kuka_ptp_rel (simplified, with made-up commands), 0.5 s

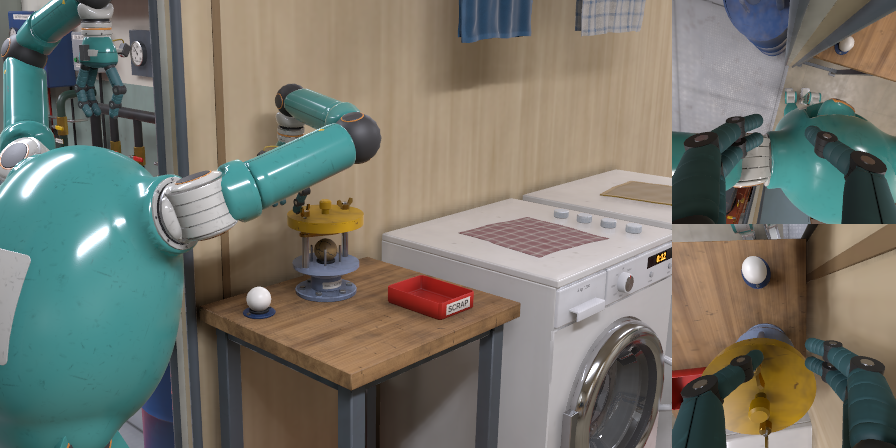R joints 120 55 -74 94 106 -90 -11, 510 -73 223, 3 10 -99, 22 97 11, 46, tips 0 -32 145, 12 31 147, -12 31 147. L joints 158 75 -61 117 -25 111 7, 200 159 450, 0 0 -100, 0 -100 0, 46, tips 0 32 145, 12 -31 147, -12 -31 147. Torso joints 418. Base. Camera -941 -1218 672, 79 55 -26, 57 -82 0

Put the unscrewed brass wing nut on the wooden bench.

R: PTP_REL {A1 -0.11, A2 -1.62, A3 -1.10, A4 -7.76, A5 -1.66, A6 -4.18, A7 -6.32}
R: GRIP(45.9)
